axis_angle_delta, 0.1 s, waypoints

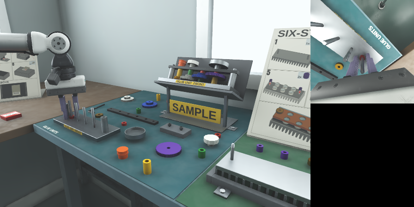R 612 140 27, 0 0 -100, -70 71 0, 23. Base. Camera 165 -443 269, 82 49 -30, 50 -87 -4

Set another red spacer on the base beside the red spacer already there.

position: 0.0 0.0 0.9; rotation: -0.78 -0.55 -0.31 0.3
base: 0.0 0.0 0.0
